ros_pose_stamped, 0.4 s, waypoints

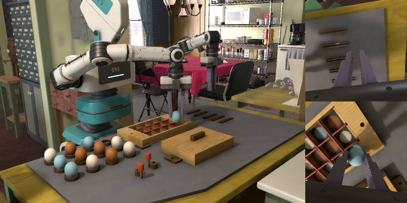R 511 22 89, 0 0 -100, 77 64 0, 38. L 471 360 137, 0 0 -100, 9 100 0, 16. Base. Camera 1308 -964 494, -66 70 -26, 73 68 -3
right_pose: {position: {x: 0.5107, y: 0.0224, z: 0.0889}, orientation: {x: 0.424, y: 0.906, z: 0.000, w: 0.002}}
right_gripper: {position: 0.0384}
left_pose: {position: {x: 0.4710, y: 0.3604, z: 0.1374}, orientation: {x: 0.045, y: 0.999, z: 0.001, w: 0.001}}
left_gripper: {position: 0.0158}
base: {forward: 0.0000, left: 0.0000, turn_left: 0.000}

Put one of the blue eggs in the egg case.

right_pose: {position: {x: 0.5112, y: 0.0211, z: 0.0624}, orientation: {x: 0.424, y: 0.906, z: -0.001, w: 0.002}}
right_gripper: {position: 0.0364}
left_pose: {position: {x: 0.4711, y: 0.3603, z: 0.1374}, orientation: {x: 0.045, y: 0.999, z: 0.001, w: 0.001}}
